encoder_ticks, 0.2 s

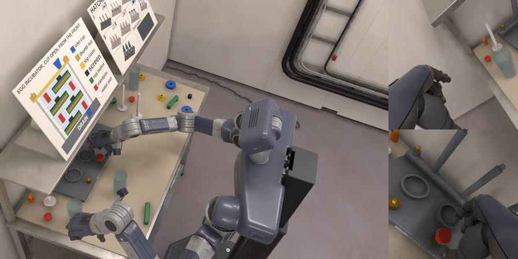R joints 15 64 -61 75 29 -77 39, 635 -49 937, 6 -2 -100, 99 13 6, 28, tips 14 17 124, 15 76 125, 6 43 74, -10 40 65, -21 39 58. L joints 69 83 -47 95 72 -98 16, 485 379 1122, 0 0 -100, -100 0 0, 72, tips 15 12 123, 15 -106 124, 7 -44 75, -10 -40 66, -21 -39 60. Torso joints 554. Base. Camera 184 898 2344, 6 -66 -75, -94 -28 17
2222,2778,1350,2906,2383,1173,2490,28,14,17,124,15,76,125,6,43,74,-10,40,65,-21,39,58,2828,2988,1517,3132,2864,930,2227,72,15,12,123,15,-106,124,7,-44,75,-10,-40,66,-21,-39,60,554,0,0,2048

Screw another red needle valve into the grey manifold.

2265,2776,1356,2928,2390,1169,2454,27,15,18,124,16,76,125,6,43,74,-10,40,66,-21,39,59,2828,2988,1517,3133,2864,930,2228,72,15,12,123,16,-106,124,7,-44,75,-10,-41,66,-22,-38,60,554,0,0,2048
